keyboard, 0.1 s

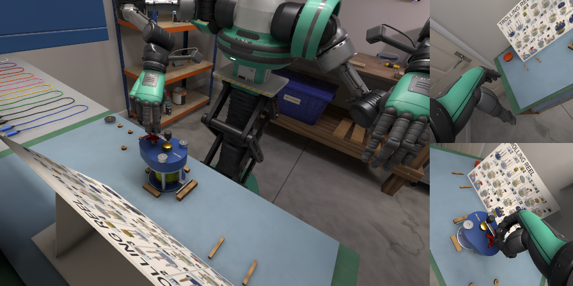R -120 334 493, -2 100 -1, -6 -1 -100, 14, tips 16 33 123, 24 60 125, 6 63 124, -10 40 63, -21 40 57. L 337 218 337, 0 100 0, 56 0 83, 96, tips 15 12 123, 21 -106 124, 4 -106 125, -13 -107 122, -28 -104 102. Base. Camera 525, 8 60 79, 99 -12 0

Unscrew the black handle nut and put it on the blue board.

R> a1 q9 x14
